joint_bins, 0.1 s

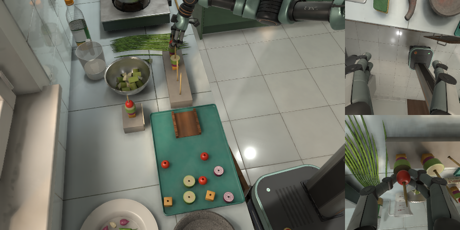R joints 34 53 44 55 -75 -124, 541 -685 131, 37 3 -93, 5 100 5, 20, tips 0 -18 145, 12 20 146, -12 18 146. L joints -21 136 122 -59 49 -61, 411 362 278, 0 0 -100, 0 -100 0, 126, tips 0 75 145, 12 -74 147, -12 -74 147. Torso joints 775. Base. Camera 768 300 1014, -12 -55 -82, -97 25 -3

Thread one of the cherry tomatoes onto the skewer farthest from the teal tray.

128 128 128 128 128 128 10 128 128 128 128 128 128 128 128 128 128 128 128 128 128 128 255 128 128 128 128 128 128 128 128 128 128 128 128 128
